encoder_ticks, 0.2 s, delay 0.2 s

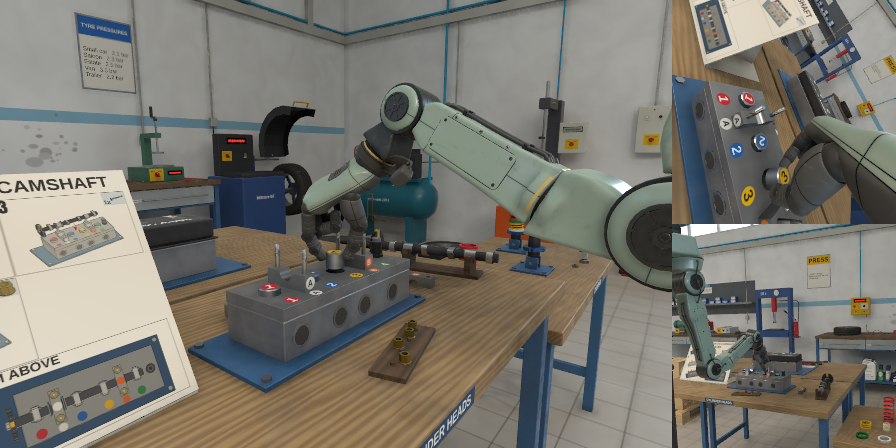R joints -9 7 111 11 -78 -45, 608 116 969, 26 -22 -94, 66 76 0, 13, tips 19 34 148, 21 78 150, 8 53 77, -14 51 68. Torso joints 747. Camera 11 483 1138, 84 -52 -17, -53 -85 -1
1948,2130,3313,2170,1158,1533,13,19,34,148,21,78,150,8,53,77,-14,51,68,747

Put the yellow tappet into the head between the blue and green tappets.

1948,2120,3294,2171,1186,1528,0,21,52,143,23,61,145,8,53,77,-14,51,68,747
